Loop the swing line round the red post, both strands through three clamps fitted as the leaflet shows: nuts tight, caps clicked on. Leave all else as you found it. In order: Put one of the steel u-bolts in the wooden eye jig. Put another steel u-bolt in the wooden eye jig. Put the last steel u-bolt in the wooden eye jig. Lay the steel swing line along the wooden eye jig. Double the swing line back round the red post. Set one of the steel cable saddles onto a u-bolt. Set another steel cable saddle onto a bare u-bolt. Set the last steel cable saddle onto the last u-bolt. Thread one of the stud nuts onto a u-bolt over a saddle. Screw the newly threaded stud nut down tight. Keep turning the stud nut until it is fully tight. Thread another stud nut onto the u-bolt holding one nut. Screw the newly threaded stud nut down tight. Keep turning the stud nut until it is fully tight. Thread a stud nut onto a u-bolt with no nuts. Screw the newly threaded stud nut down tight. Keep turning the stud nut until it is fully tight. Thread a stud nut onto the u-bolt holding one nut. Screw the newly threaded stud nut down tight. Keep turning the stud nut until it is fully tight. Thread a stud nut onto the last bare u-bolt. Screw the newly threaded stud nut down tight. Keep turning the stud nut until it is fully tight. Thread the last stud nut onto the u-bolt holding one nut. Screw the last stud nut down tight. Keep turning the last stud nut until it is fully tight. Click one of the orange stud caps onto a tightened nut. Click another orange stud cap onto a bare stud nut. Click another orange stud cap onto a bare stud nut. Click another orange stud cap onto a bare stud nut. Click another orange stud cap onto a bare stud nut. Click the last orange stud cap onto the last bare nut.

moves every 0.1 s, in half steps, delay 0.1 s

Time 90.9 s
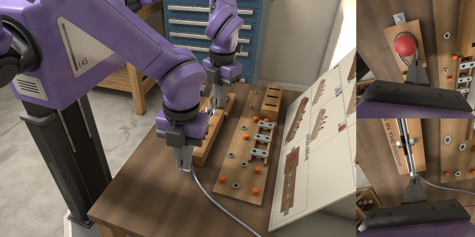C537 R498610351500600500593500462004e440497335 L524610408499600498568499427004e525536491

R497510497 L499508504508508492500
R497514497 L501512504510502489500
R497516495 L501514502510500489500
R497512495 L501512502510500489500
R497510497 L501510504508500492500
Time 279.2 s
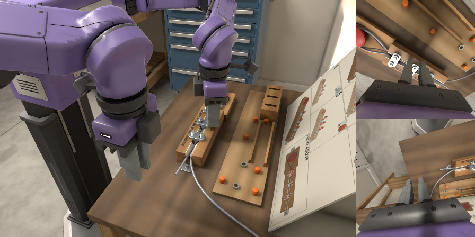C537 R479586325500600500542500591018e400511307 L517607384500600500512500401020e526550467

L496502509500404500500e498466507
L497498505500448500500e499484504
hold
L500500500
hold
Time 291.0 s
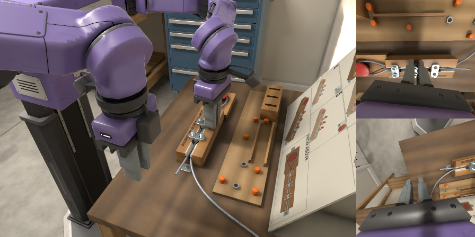C537 R479586325500600500542500591018e400511307 L516607382500600500445500417012e525555466

L498500501500518500500
L498500499500548500500
L495500495500578500500e497526495
L493500496500594500500
L491500496500598500500e494536493
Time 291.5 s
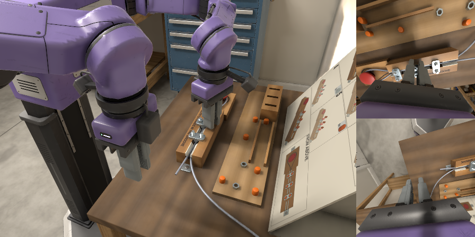C537 R479586325500600500542500591018e400511307 L516607382500600500419500442012e525558465

L491500498500598500500e494532493
L494500500500582500500e495530495
L496500501500552500500
hold
hold
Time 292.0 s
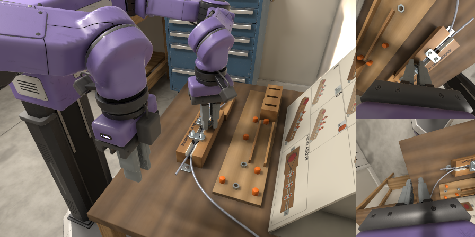C537 R479586325500600500542500591018e400511307 L515607381500600500401500487013e524563464

hold
hold
L499500504502500501510
L499500504502500501507
hold
L500500500500500500500
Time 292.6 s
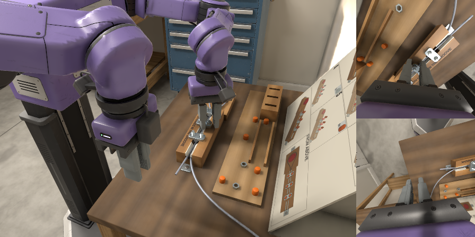C537 R479586325500600500542500591018e400511307 L514607381500600500401500489020e524563464

R512506505500492500504 L500486500
R534514518500480500500 L500462500500498500500
R563528535500460500500 L505444511500482500500
R594540552500440500500 L511440526500456500500
R618552564499426498500e638514515 L517452541500430500500e513448542
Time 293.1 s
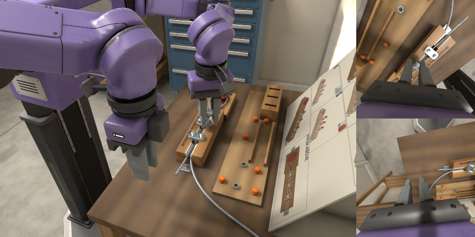C537 R484588328499600500533500594022e406510308 L514602382500600500401500487020e525559464

R631558573501418498500e651530523 L519468551500414500500e512456553
R636560576501414498500e651544531 L519484555500406500500e509462558
R636560576501414498500e645554541 L519490557500404500500e506462561
R635560574501414498500e637564549 L519490557500404500500e503462559
R633558575501416498500e629574557 L519490557500404500500e499464560
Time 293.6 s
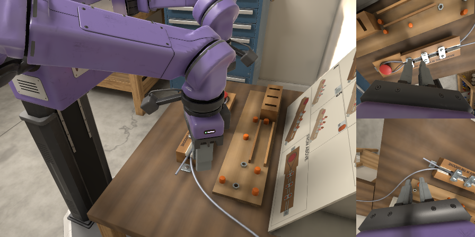C537 R513601344499600500471500596022e443518316 L518595393500600500430500428020e527548478

R619552566501424498500 L519490555501404502500e497464561
R597544555501438498500 L519492555501404502500e495464559
R565530537501456498500 L520490555500404500500e492464556
L519488555502404499500e490468558
R512504505499490496500 L519490555502404499500e488470557
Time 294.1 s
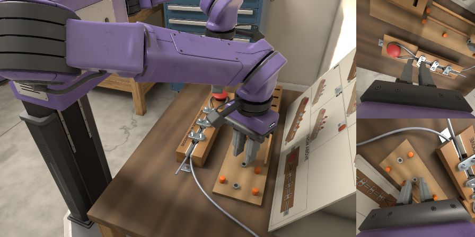C537 R533610356499600500432499573022e459530326 L522594404500600499487499401020e526542488

L517490556501404502500e486474555
L519490555500404500500e484474556
R502500499 L519490557500404500500e481474555
L521490557500404500500e481478553
L521492557501404502500e478478551
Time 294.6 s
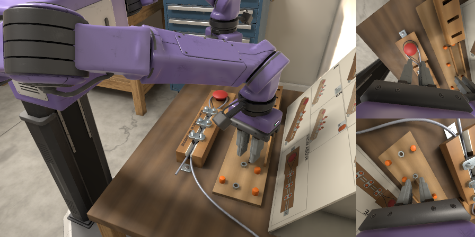C537 R534610356500600500429500570022e460531327 L526592415500600499554499416020e523536500

L520492555501404502500e478482549
L519492555502404501500e477484547
L519490555502404499500e475486548
L519490555502404499500e475490546
L519490555500404500500
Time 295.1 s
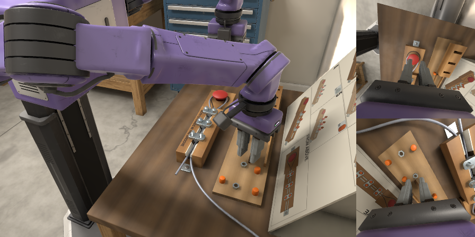C537 R534611356500600500429500570022e460531327 L530590429500600500598500478020e516532513

L519490555500404500500
L519490555500404500500
L519492555500404500500
L519492555501404502500e473504540
L521490557501404502500e473508540
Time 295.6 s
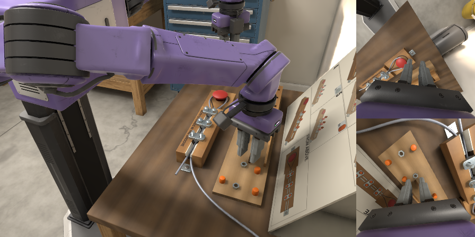C537 R534611356500600500429500570022e460531327 L534588440500600499588500547020e510531522

L520490555502408499500e475508538
L517492549502416499500e476506533
L512494538502434499500
hold
L502498508500484500500
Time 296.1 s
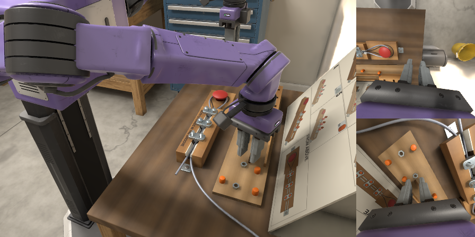C537 R534611356500600500429500570022e460531327 L538586451500600500545500589020e505532529

hold
L500500500
hold
R498502501
R498512501500502500500
R496524499500506500500
R496530499
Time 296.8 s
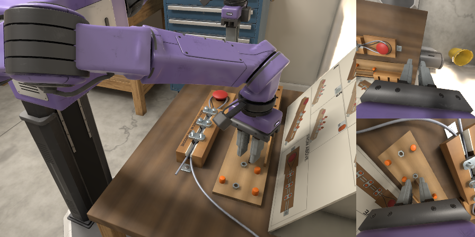C537 R534611356500600500429500570022e460531327 L538586451500600500542500591020e505532529

R498528499
R500518500
hold
hold
hold
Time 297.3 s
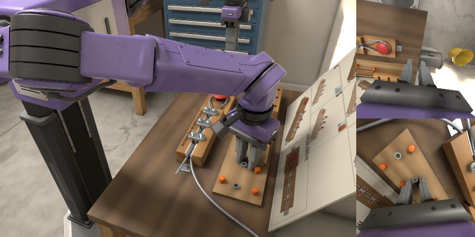C537 R534616356500600500431500572022e460533327 L538586451500600500542500591020e505532529

R498500501500500500478
hold
hold
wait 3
R500480500
R498458501
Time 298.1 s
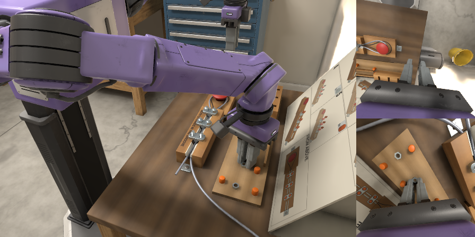C537 R534616356500600500431500572012e460532327 L538586451500600500542500591020e505532529

R490430509500498500500
R475420521500494500500
R450432544501490502500e470454489
R426452565501486502500e465456486
R411476579501482502500e467464486
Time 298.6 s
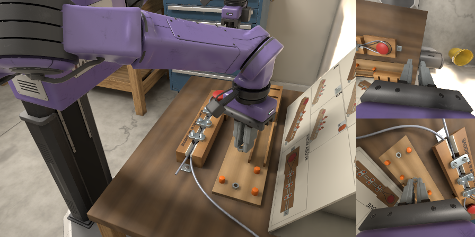C537 R529603361501600500428500569012e455523325 L538586451500600500542500591020e505532529

R409490580500480500500
R424502565501484502500
R444506548501488502500
R468506527
hold
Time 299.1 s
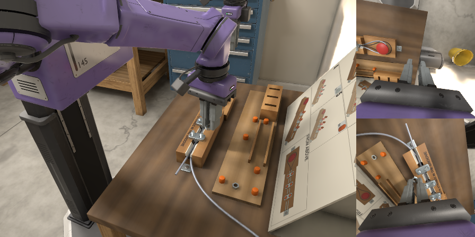C537 R513601374500600500421500561012e451518325 L538586451500600500542500591020e505532529

hold
hold
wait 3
R496508493
R493516487
R493520487
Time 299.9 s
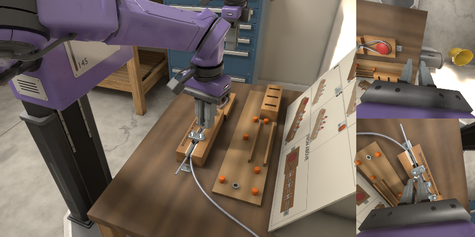C537 R512602375500600500420500560012e451518325 L538586451500600500542500591020e505532529

R494518493
R498516499
R500516500
hold
R500506500
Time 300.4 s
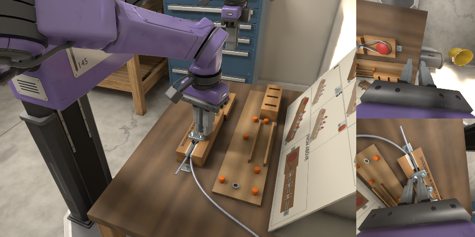C537 R511605373500600500420500560012e451519323 L538586451500600500542500591020e505532529

hold
hold
R501502498500544500500e500492506
R505502495500588500500
R506502490500622500500e499464527
R503502489500632500500e498458532
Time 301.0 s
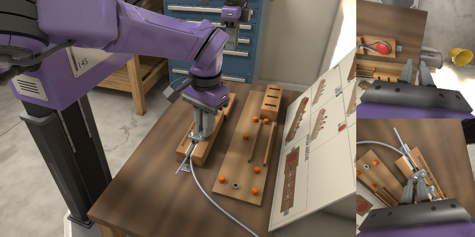C537 R511606373500600500441500581012e451516326 L538586451500600500542500591020e505532529

R501502489500634500500e496458534
R499502488500634500500e496456538
R497502488500634500500e495454543
R495502489500634500500e494454547
R493502489500634500500e493456551
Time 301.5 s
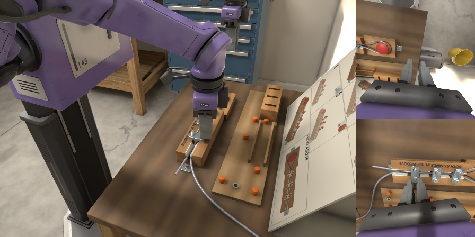C537 R511606371500600500524500597012e450509332 L538586451500600500542500591020e505532529

R492502492500634500500e494458555
R490502492500634500500e495458559
R490502494500626500500e495462561
R493502496500590500500e497474544
R496502499498540501510
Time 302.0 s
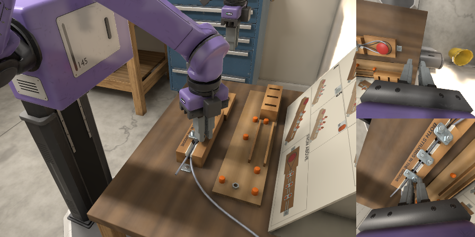C537 R510606369500600501596500526012e448498345 L538586451500600500542500591020e505532529

R502502501498470501508
R507500502500412500500e505526457
R512498505500374500500
R510498506500360500500e506546434
R508500508500358500500e507548440
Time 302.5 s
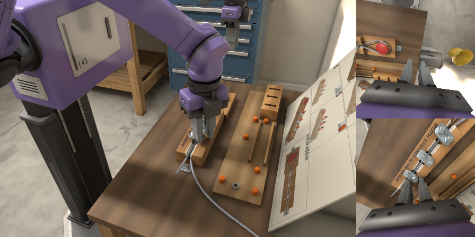C537 R510606369500600500579500561020e449503339 L538586451500600500542500591020e505532529

R507500511500358500500e506550443 L500500500
R505500511500358500500e505550449
R503500512500358500500e504550453
R499500513500358500500e503548458
R497500511500366500500e502546462
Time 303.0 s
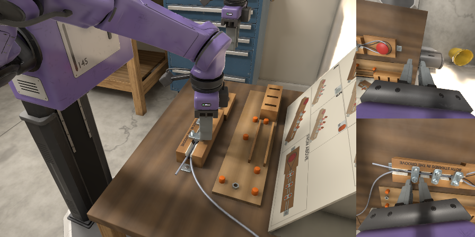C537 R512606371500600500498500600020e451512329 L538586451500600500542500591020e505532529

R496500507500404500500
R499500502500456500480
R501500498500528500500
R502500493500588500500e498470523
R501500489500626500500
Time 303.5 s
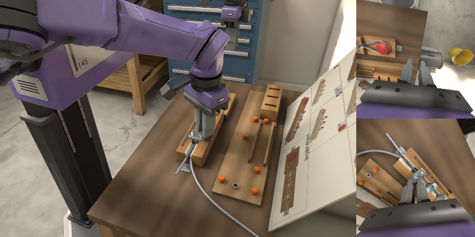C537 R511606373500600500444500583012e451517325 L538586451500600500542500591020e505532529

R501500489500640500500e496454538
R499500488500642500500e495452543
R497500488500642500500e494452547
R493500489500642500500e493452551
R491500490500644500500e492452556
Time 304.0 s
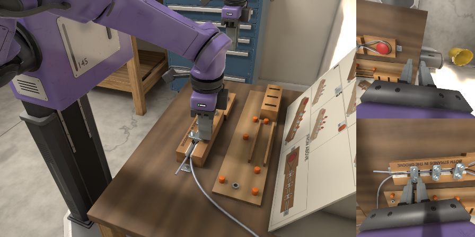C537 R511606370500600500546500589012e450506335 L538586451500600500542500591020e505532529

R490500492500644500500e493456560
R490500494500636500500e493460562
R493500496498596501500e496472547
R498500499498542501510
R502500501500470500508
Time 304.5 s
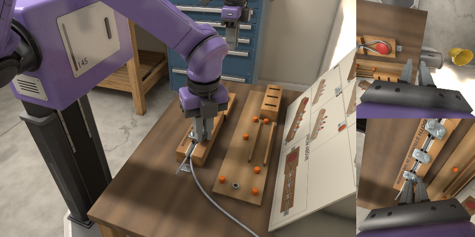C537 R509606369500600500599500517012e448498346 L538586451500600500542500591020e505532529

R507500502500412500500e503526456
R509500504500374500500
R510500506499360498500
R508500508500358500500e507548440
R507500511500358500500e508550442
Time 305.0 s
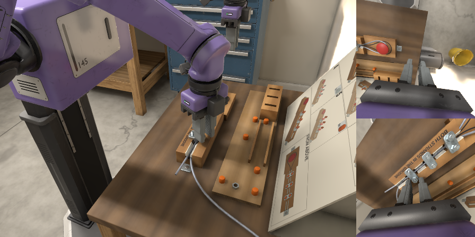C537 R511606370500600500565500576020e450505336 L538586451500600500542500591020e505532529

R505500511500358500500e507552447
R503500512500358500500e505550455
R499500513500358500500e503550458
R497500511500366500500e503546464
R496500507500404500500
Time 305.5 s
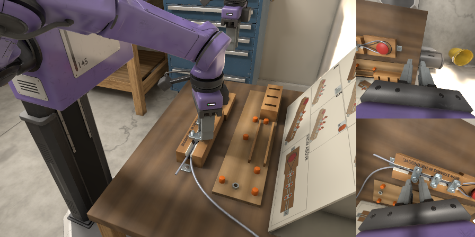C537 R511606372500600500477500597020e451514328 L538586451500600500542500591020e505532529

R499500502500456500480
R501500498500528500500
R502500493500588500500e497470521
R502500491500626500500
R501500489500640500500e495454536
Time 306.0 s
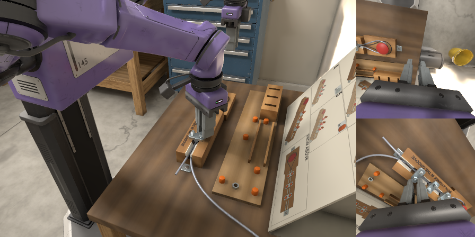C537 R511606372500600500466500594012e451514328 L538586451500600500542500591020e505532529

R499500488500642500500e495452543
R497500488500644500500e493454545
R493500489500644500500e493452551
R491500490500642500500e492452556
R490500492500642500500e491454560
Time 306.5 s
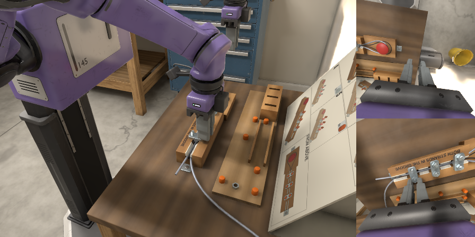C537 R511606370500600500564500577012e449504338 L538586451500600500542500591020e505532529

R490500494500634500500e493460562
R493500496500596500500e495472545
R496500499498552501500
hold
R500500500
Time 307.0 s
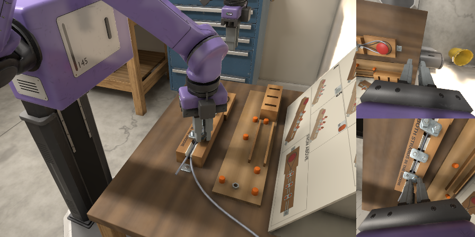C537 R509606369500600500599500515012e448498346 L538586451500600500542500591020e505532529

hold
hold
R504500501500452500510
R507500502502406499508e503528450
R510500506502370499500
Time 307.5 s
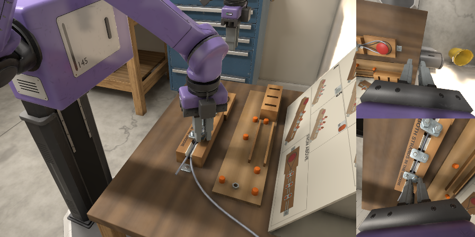C537 R510606369500600500597500526022e449498346 L538586451500600500542500591020e505532529

R510500506502360499500e506548434
R508500508499358498500e507550440
R507500511499358498500e506552445
R505500511499358498500e506550451
R503500512500358500500e507550457
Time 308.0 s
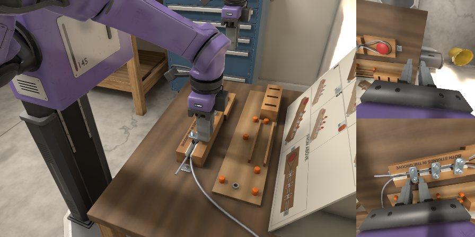C537 R511606371500600500518500598020e450510331 L538586451500600500542500591020e505532529

R499500511500358500500e506550459
R497500511500366500500e503546464
R496500507500404500500e502532477
R499500504500456500480
R501500498500530500500
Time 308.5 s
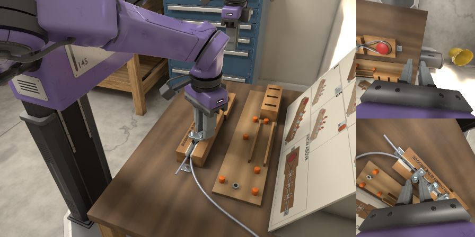C537 R511606373500600500440500580012e451518324 L538586451500600500542500591020e505532529

R502500493500588500500e497470521
R501500489500626500500
R501500489500640500500e495454536
R499500488500642500500e495452543
R497500488500642500500e493454545
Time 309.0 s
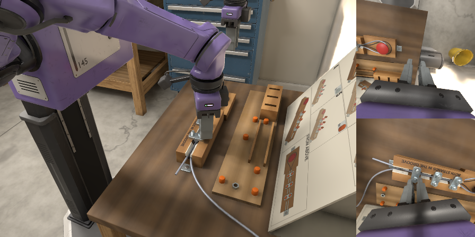C537 R511606371500600500507500600012e451512329 L538586451500600500542500591020e505532529

R495500489500642500500e493452551
R491500490500642500500e494452555
R490500492500642500500e493454560
R490500494500636500500e493460562
R493500496500596500500e495474545
